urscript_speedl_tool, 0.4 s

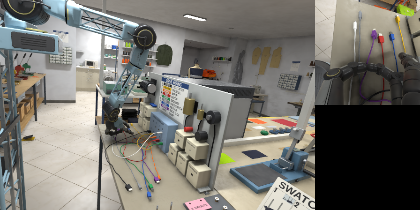R -236 536 1201, 4 81 59, 92 -26 30, 0, tips 0 -12 159, 30 95 176, 0 6 160, -30 106 171. Base. Camera 565, 3 24 97, 99 -11 0

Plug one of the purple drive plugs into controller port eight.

speedl(in_tool([-0.018, -0.007, -0.026, -0.25, -0.03, -0.06]), a=5)
rq_move(255)
set_thumb([0.000, 0.000, 0.000])
set_index([0.000, 0.000, 0.000])
set_middle([0.000, 0.000, 0.000])
set_ring([0.000, 0.000, 0.000])
set_base([0.000, 0.000, 0.000])
